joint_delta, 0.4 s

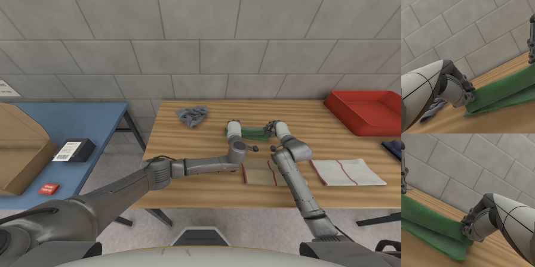R joints 2 28 -6 106 7 -28 29, 661 -382 58, 64 13 -76, 77 -7 63, 3, tips 16 37 134, 27 55 136, 10 58 139, -11 53 132. L joints 47 -1 -75 71 -35 -74 102, 660 -194 64, 64 -13 -76, -77 -5 -64, 4, tips 16 -36 135, 26 -54 136, 10 -58 138, -11 -53 132. Torso joints 727. Base. Head 0 49. Camera 133 -2 623, 66 0 -75, 0 -100 0

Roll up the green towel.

R480497502512496507498497t504535484i492478489m496484491r500499499 L487500493511487489500496t505461482i494521489m495517491r500501499 B500500500
